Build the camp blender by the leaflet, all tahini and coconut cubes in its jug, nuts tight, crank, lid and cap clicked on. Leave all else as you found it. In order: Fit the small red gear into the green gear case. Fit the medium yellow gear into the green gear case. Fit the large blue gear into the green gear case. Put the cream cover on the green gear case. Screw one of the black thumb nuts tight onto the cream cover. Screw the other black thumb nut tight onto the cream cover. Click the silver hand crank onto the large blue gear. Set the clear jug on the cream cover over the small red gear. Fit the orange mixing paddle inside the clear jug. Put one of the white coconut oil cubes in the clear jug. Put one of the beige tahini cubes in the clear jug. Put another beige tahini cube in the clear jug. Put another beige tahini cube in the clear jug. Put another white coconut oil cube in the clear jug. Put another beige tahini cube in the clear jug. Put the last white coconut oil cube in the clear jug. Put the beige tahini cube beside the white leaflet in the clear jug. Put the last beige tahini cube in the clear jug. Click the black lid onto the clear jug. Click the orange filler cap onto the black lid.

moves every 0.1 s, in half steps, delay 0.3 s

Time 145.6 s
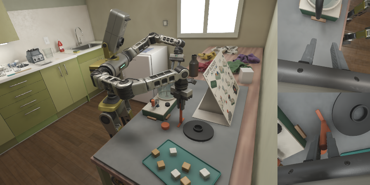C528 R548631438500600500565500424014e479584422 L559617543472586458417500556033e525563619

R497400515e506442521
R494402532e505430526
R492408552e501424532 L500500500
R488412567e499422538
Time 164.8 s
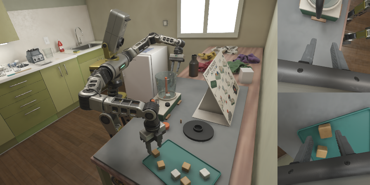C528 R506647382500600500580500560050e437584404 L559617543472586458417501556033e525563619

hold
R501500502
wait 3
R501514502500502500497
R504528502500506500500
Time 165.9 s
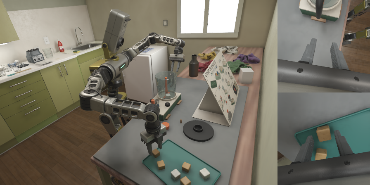C528 R507651383500600500581500558044e438584404 L559617543472586458417501556033e525563619

R500500500500500500497
hold
R501498502500500500497
hold
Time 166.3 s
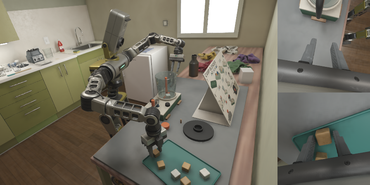C528 R507654383500600500582500557038e439585404 L559617543472586458417501556033e525563619

R500500500500500500497
hold
R500500500500500500497
R500500500
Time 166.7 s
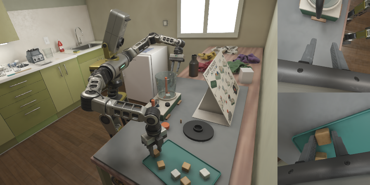C528 R507653383500600500582500557032e439585404 L559617543472586458417501556033e525563619

R500500500500500500497
R500492500
R500478500
R500456503
R500432507
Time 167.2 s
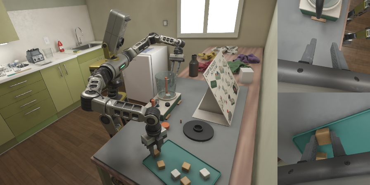C528 R507654383500600500582500557029e439585404 L559617543472586458417501556033e525563619

R505420524
R510420550e497472502
R515424576
R520430595
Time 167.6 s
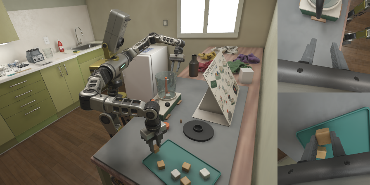C528 R507644384500600500582500557029e438583404 L559617543472586458417501556033e525563619

R520438605
R522440609
R522442611e534468512
R522442611e541460517
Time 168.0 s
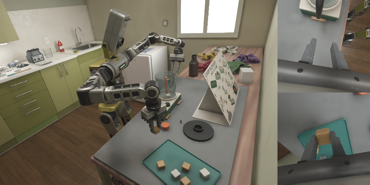C528 R510628399500600500582500557029e438578405 L559617543472586458417501556033e525563619

R522444611501498502500e546460520
R522444611e552458526
R522444611e554456532
R522442611e556456538
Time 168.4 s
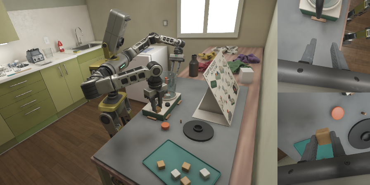C528 R515615423500600500582500557029e445571407 L559617543472586458417501556033e525563619

R522444611e557454545
R524444610
R522448611
R522452614
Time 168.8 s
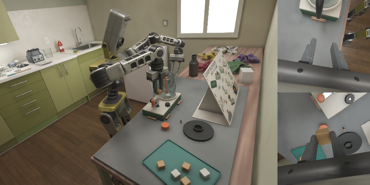C528 R520601450500600500582501557029e460559417 L559617543472586458417501556033e525563619

R523464616e556462573
R525478619e552466578
R525492619e552476581
R523504616e549486581
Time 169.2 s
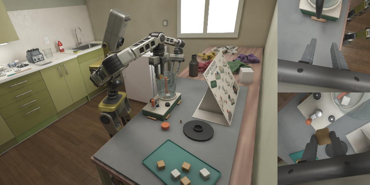C528 R525590474499600500582501557029e473550431 L559617543472586458417501556033e525563619

R518524597
R513548566
R507574535
R504596512
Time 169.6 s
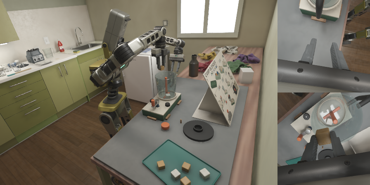C528 R530589497499600500582501557029e482546445 L559617543472586458417501556033e525563619

R501604502
R500600497e515534486
R500582500
R500558500
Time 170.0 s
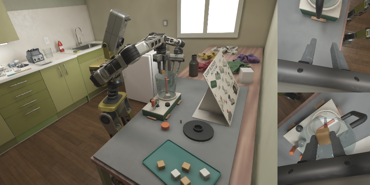C528 R531607507499600500582501557029e489554449 L559617543472586458417501556033e525563619

R500534500
hold
R500502500500500500513
hold
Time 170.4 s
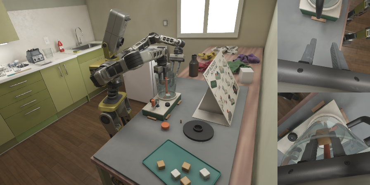C528 R531622507500600500582500557029e491558448 L559617543472586458417501556033e525563619

hold
hold
hold
hold
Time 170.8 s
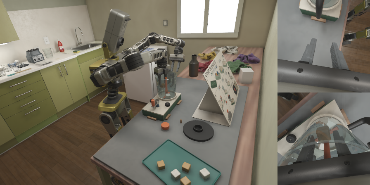C528 R531623507499600500582500557042e491559447 L559617543472586458417501556033e525563619

hold
R500482500
R500462500
R500434500
R500414497
R497406487
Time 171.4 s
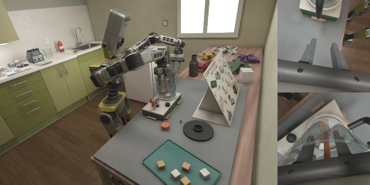C528 R531622507499600500582500557042e491559448 L559617543472586458417501556033e525563619

R495416471500502500500e470464490
R491442439500504500500
R486470410500506500507
R483490389500506500500
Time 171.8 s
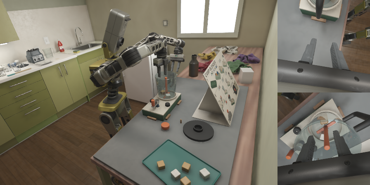C528 R531605506500600500582500557042e488552448 L559617543472586458417501556033e525563619

R483504379500506500500
R482518378500508500500e441522426
R482528381498508501500
R483536382498508501500
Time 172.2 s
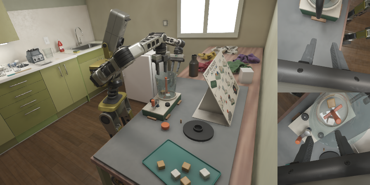C528 R529597488500600501584500554049e479551436 L559617543472586458417501556033e525563619

R483544385498508501500
R483548385500506500500
R483548385500506500500e446536458
R484548384497508500500
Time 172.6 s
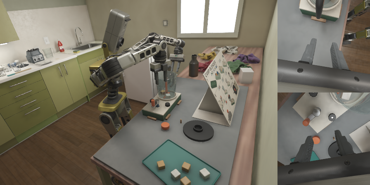C528 R525602462500600500587500549049e466557421 L559617543472586458417501556033e525563619

R485546385497508500500
R483548385500508500500
R483548385500506500500
R483548385498506501500
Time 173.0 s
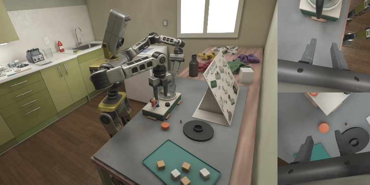C528 R521613437500600500590500545049e454566411 L559617543472586458417501556033e525563619

R484548387498508501500e476520491
R484550387499508498500e484520492
R485550385499508498500e494520495
R484554387500506500500e506520498
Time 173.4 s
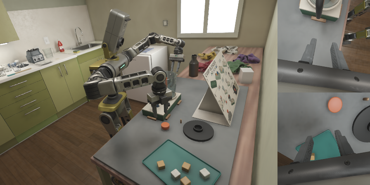C528 R517624408499600501592500539049e445575406 L559617543472586458417501556033e525563619

R483556389498506501500e516522501
R486554400497506500500e524524502
R489550413499506498500e534520505
R494540439
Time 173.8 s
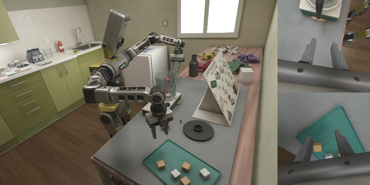C528 R513634387500600501594500535049e444578406 L559617543472586458417501556033e525563619

R499526466499502498500
R502512486
hold
hold
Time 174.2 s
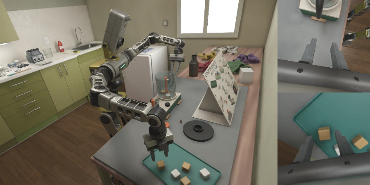C528 R510645368500600501595500531049e450583407 L559617543472586458417501556033e525563619

R500500500
R500502500500502500497
R501514502500508500500
R504526502500514500497
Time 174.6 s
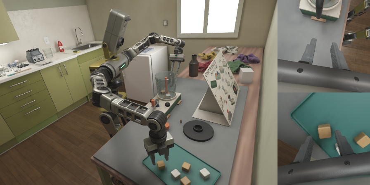C528 R511647366500600500595500531049e452584407 L559617543472586458417501556033e525563619

R503532500500514500500
R503530500500508500497
R501518502
R500504500500502500497
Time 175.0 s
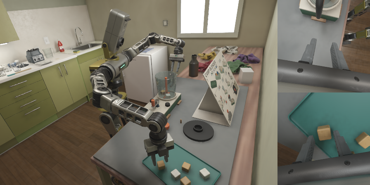C528 R511651366500600500597500524043e452585407 L559617543472586458417501556033e525563619

hold
R500500500500500500497
hold
R500500500500500500497
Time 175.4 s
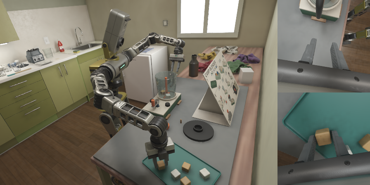C528 R511654366500600500598500521037e453586407 L559617543472586458417501556033e525563619

hold
R500500500500500500497
hold
R500498500500500500497
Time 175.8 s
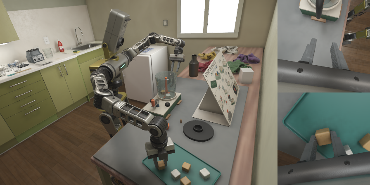C528 R511654366500600500598500521031e453586407 L559617543472586458417501556033e525563619

R500484500
R500466500
R502442506500502500500
R502424516500504500500
R505418539500512500500
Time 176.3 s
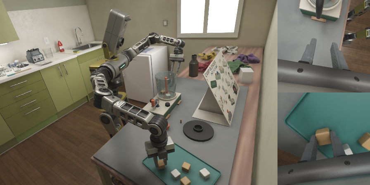C528 R511651366500600500598500521029e453586407 L559617543472586458417501556033e525563619

R508422567500520500500
R512428592500528500500
R513436606501534502500
R515440612501536502500e488470504
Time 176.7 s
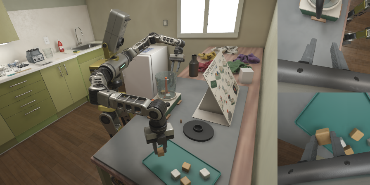C528 R512633375500600500599500513029e447578406 L559617543472586458417501556033e525563619

R517442615501536502500e500468507
R517444618501538502500e507470510
R515446619502538499500e516470511
R515448619502538499500e524468515
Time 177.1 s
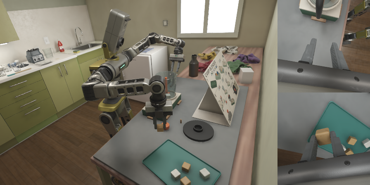C528 R515621395500600499600500490029e444574406 L559617543472586458417501556033e525563619

R515450619503538500500e533464520
R517452621501538502500e539460525
R517454621501538502500e543458530
R517454621502538499500e545456536
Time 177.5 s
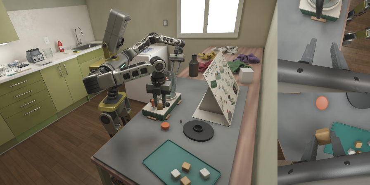C528 R519608424500600500591499460029e449565410 L559617543472586458417501556033e525563619

R515454619502538499500e547454545
R515456619501540502500e548450554
R517456621501540502500
R518460622502538499500
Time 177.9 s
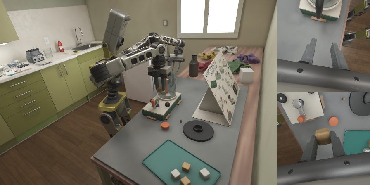C528 R522599447500600499579499439029e456558415 L559617543472586458417501556033e525563619

R515468622502538499500
R515482619502538499500
R515500612500538500500e540470575
R511530587500530500500e532484556
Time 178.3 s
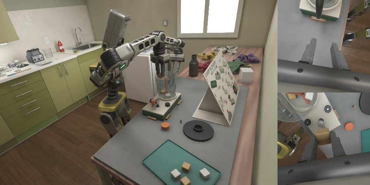C528 R526590476500600500555500417029e470546432 L559617543472586458417501556033e525563619

R508558557502518499500e527502529
R505584526502508499500
R502602506
R500604500
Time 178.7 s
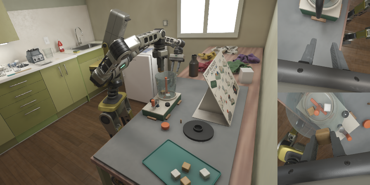C528 R528593495500600499537500407029e476542443 L559617543472586458417501556033e525563619

R500596500
R500572500
R499548498
R499524498
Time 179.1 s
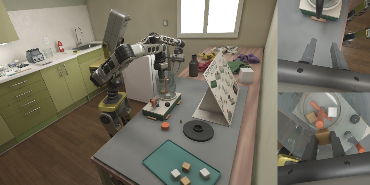C528 R528614497500600500535500406029e481547443 L559617543472586458417501556033e525563619

R500508500500500500512
hold
R500498500
hold
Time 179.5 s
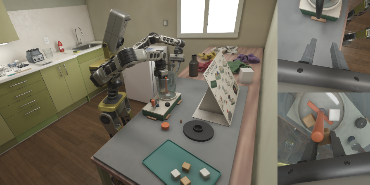C528 R528624496500600500535500406040e484552442 L559617543472586458417501556033e525563619

hold
hold
R500484500
R500462500
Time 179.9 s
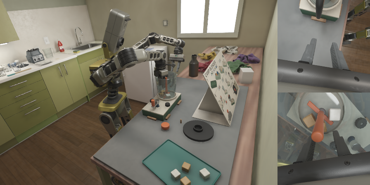C528 R528623496500600500535500406041e484552442 L559617543472586458417501556033e525563619

R500434500e482472506
R500414500500502500500e477464510
R501404494
R501408482499504498500
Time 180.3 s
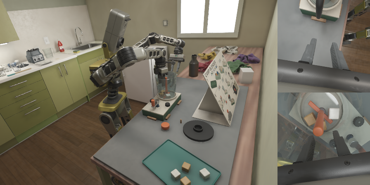C528 R528616496500600500535500406041e482549442 L559617543472586458417501556033e525563619

R502430453498510497500
R505458424495516494508
R505486398494520492500
R506506382494524489500e449508443
